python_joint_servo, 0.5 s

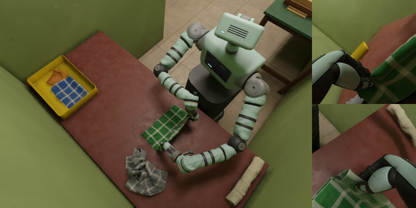R joints 75 13 -60 98 103 -109 27, 361 99 97, 6 -35 -94, -16 92 -35, 0, tips 12 32 105, 18 43 106, 3 44 106. L joints 58 43 -37 64 139 -75 -53, 605 142 95, 7 -44 -89, -16 88 -45, 0, tips 13 -30 105, 19 -41 105, 5 -43 106. Torso joints 209. Base. Camera 780 279 1178, -25 -32 -91, -80 60 1
right.servo_j([1.314, 0.220, -1.041, 1.712, 1.803, -1.899, 0.478])
right.gripper.move(0.000)
right.move_thumb(0.012, 0.032, 0.105)
right.move_index(0.018, 0.043, 0.106)
right.move_middle(0.003, 0.044, 0.106)
left.servo_j([1.019, 0.749, -0.642, 1.109, 2.431, -1.303, -0.920])
left.gripper.move(0.000)
left.move_thumb(0.013, -0.030, 0.105)
left.move_index(0.019, -0.041, 0.105)
left.move_middle(0.005, -0.043, 0.106)
torso.move(0.209)
base.move(0.000, 0.000, 0.000)

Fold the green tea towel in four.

right.servo_j([1.342, 0.032, -1.119, 1.475, 1.710, -1.863, 0.440])
right.move_thumb(0.014, 0.053, 0.097)
right.move_index(0.017, 0.030, 0.100)
right.move_middle(0.004, 0.037, 0.102)
left.servo_j([0.929, 0.744, -0.555, 0.982, 2.540, -1.427, -1.071])
left.move_thumb(0.015, -0.052, 0.097)
left.move_index(0.016, -0.029, 0.099)
left.move_middle(0.004, -0.034, 0.101)
